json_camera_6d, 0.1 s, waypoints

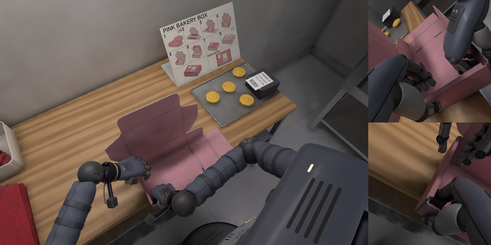R -94 313 866, -12 69 71, -56 -64 53, 0, tips 15 43 123, 20 56 124, 4 56 124, -13 56 121, -27 54 109. L -163 211 857, 5 50 86, -87 45 -21, 24, tips 14 -27 124, 21 -66 125, 4 -66 125, -13 -66 121, -27 -69 109. Base. Camera 1728, 0 -54 -84
{"right": {"position": [-0.094, 0.313, 0.866], "rotation": [-0.823, 0.332, -0.461, -0.555, -0.641, 0.530], "gripper": 0.000, "thumb": [0.015, 0.043, 0.123], "index": [0.020, 0.056, 0.124], "middle": [0.004, 0.056, 0.124], "ring": [-0.013, 0.056, 0.121], "little": [-0.027, 0.054, 0.109]}, "left": {"position": [-0.163, 0.211, 0.857], "rotation": [0.498, 0.735, -0.459, -0.865, 0.454, -0.213], "gripper": 0.024, "thumb": [0.014, -0.027, 0.124], "index": [0.021, -0.066, 0.125], "middle": [0.004, -0.066, 0.125], "ring": [-0.013, -0.066, 0.121], "little": [-0.027, -0.069, 0.109]}, "base": [0.000, 0.000, 0.000]}

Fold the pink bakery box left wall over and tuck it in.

{"right": {"position": [-0.094, 0.313, 0.867], "rotation": [-0.827, 0.333, -0.454, -0.551, -0.639, 0.536], "gripper": 0.000, "thumb": [0.016, 0.067, 0.111], "index": [0.020, 0.045, 0.120], "middle": [0.005, 0.048, 0.121], "ring": [-0.013, 0.054, 0.120], "little": [-0.027, 0.055, 0.109]}, "left": {"position": [-0.163, 0.240, 0.901], "rotation": [0.498, 0.734, -0.461, -0.863, 0.472, -0.181], "gripper": 0.025, "thumb": [0.015, -0.028, 0.124], "index": [0.021, -0.066, 0.125], "middle": [0.004, -0.066, 0.125], "ring": [-0.013, -0.066, 0.121], "little": [-0.028, -0.069, 0.109]}, "base": [0.000, 0.000, 0.000]}
